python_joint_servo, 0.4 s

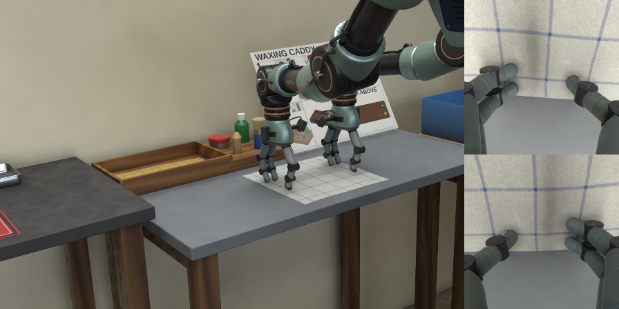R joints 42 -14 39 -10 -82 10, 608 -97 18, 1 0 -100, 100 2 1, 52, tips 0 -35 146, 12 34 147, -12 34 147. L joints 41 -14 41 -11 -82 12, 606 99 17, 1 0 -100, -100 -2 -1, 52, tips 0 35 145, 12 -33 146, -12 -33 146. Torso joints 787. Base. Camera -573 906 510, 83 -48 -29, -52 -86 -5
right.servo_j([0.735, -0.242, 0.684, -0.181, -1.427, 0.173])
right.gripper.move(0.052)
right.move_thumb(0.000, -0.035, 0.146)
right.move_index(0.012, 0.034, 0.147)
right.move_middle(-0.012, 0.034, 0.147)
left.servo_j([0.721, -0.242, 0.708, -0.184, -1.437, 0.202])
left.gripper.move(0.052)
left.move_thumb(0.000, 0.035, 0.145)
left.move_index(0.012, -0.033, 0.146)
left.move_middle(-0.012, -0.033, 0.146)
torso.move(0.787)
base.move(0.000, 0.000, 0.000)

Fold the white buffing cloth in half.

right.servo_j([0.750, -0.240, 0.650, -0.176, -1.407, 0.178])
right.gripper.move(0.036)
right.move_thumb(0.000, -0.031, 0.146)
right.move_index(0.012, 0.029, 0.147)
right.move_middle(-0.012, 0.029, 0.147)
left.servo_j([0.732, -0.240, 0.680, -0.179, -1.421, 0.204])
left.move_index(0.012, -0.034, 0.147)
left.move_middle(-0.012, -0.035, 0.147)
